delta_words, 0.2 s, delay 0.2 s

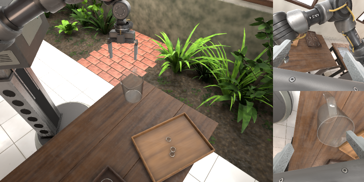R -79 537 680, -4 96 -28, 99 -1 -16, 110. L -239 202 820, 27 29 -92, -89 -29 -35, 110. Camera 768, -2 76 65, 100 3 0

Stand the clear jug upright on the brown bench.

R left 3 up 1 tipaway 0 L right 1
